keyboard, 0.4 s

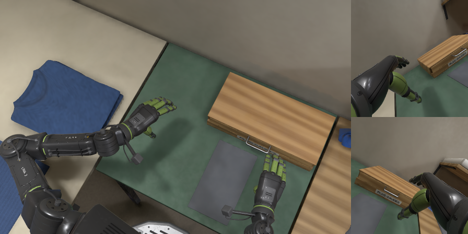R 215 1353 311, 9 81 57, 35 -56 75, 96, tips 15 -12 123, 21 101 126, 4 106 125, -13 106 121, -27 101 104. L -100 1334 480, 45 86 24, -56 48 -68, 96, tips 15 12 123, 21 -106 124, 4 -106 126, -12 -107 121, -28 -105 102. Base. Camera 2371, -4 94 35, 100 4 0

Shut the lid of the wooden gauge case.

R> d5 r11 s14 k1 q1 j2 L> a6 r1 s5 q1
